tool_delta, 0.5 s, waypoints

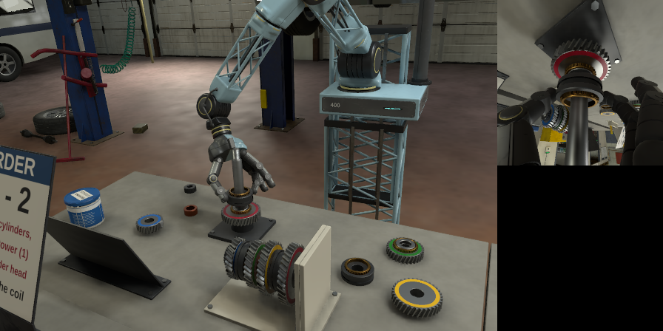R -68 576 1140, 23 82 -53, 91 1 42, 73, tips 0 -50 176, 30 94 176, 0 46 178, -30 95 176. Base. Camera 1628, -3 40 92, 100 7 0

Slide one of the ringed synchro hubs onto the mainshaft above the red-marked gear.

R513499518485501480485t500533493i500500500m500453485r500500500 B500500500
